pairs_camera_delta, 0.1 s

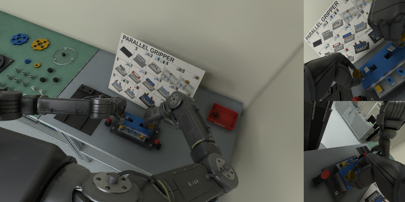R -3 106 857, -6 54 84, -100 -4 -4, 12, tips 12 21 105, 13 55 105, 6 37 57, -8 34 52, -17 33 47. L -133 52 884, -5 54 84, -42 75 -51, 11, tips 12 -23 104, 12 -55 105, 6 -37 59, -8 -33 53, -17 -33 48. Base. Camera 876, 6 -54 -84

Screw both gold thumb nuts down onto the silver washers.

R: position x=+0 y=+1 z=+1 rotation rx=-1.1 ry=+10.9 rz=+16.1 grip=-12 thumb thumb_x=+1 thumb_y=+9 thumb_z=-2 index index_x=+1 index_y=-7 index_z=-2 middle middle_x=+0 middle_y=+0 middle_z=-2 ring ring_x=+0 ring_y=+0 ring_z=-2 little little_x=+0 little_y=+0 little_z=-1 | L: position x=+1 y=+0 z=+1 rotation rx=-1.1 ry=+10.3 rz=+16.1 grip=-11 thumb thumb_x=+1 thumb_y=-15 thumb_z=-5 index index_x=+2 index_y=+16 index_z=-5 middle middle_x=+0 middle_y=+0 middle_z=-3 ring ring_x=+0 ring_y=+0 ring_z=-2 little little_x=+1 little_y=+0 little_z=-1 | base forward=+0 left=+0 turn_left=+0.0
